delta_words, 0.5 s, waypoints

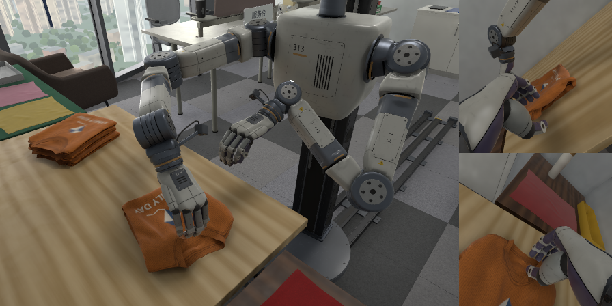R -81 512 499, -2 100 1, 61 2 -79, 16, tips 15 31 124, 21 62 126, 4 62 125, -13 63 121, -28 63 110. L 7 480 705, -33 91 -26, 71 42 56, 44, tips 14 -17 124, 21 -76 125, 4 -76 125, -13 -77 122, -28 -78 109. Base. Camera 1387, 0 55 84, 100 0 0

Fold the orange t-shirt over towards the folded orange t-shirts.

R down 6 tipaway 1 open 22t500488500i500512500m500512500r500511500l500513500 L right 1 down 1 tipaway 0 open 1t500500500i500502500m500500500r500501500l500500500 B500500500
